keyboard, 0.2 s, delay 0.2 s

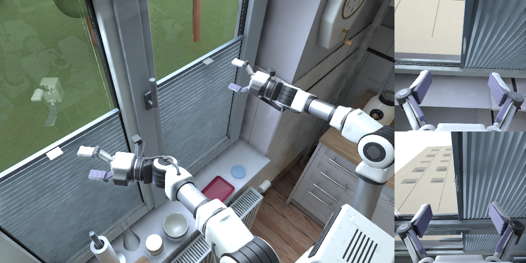R 136 643 824, -86 -1 51, 0 100 1, 96. L -286 640 430, -99 -1 11, -1 100 0, 96. Camera 2169, 2 76 65, 100 -2 0

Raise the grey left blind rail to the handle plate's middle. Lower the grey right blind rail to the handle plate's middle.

L> a1
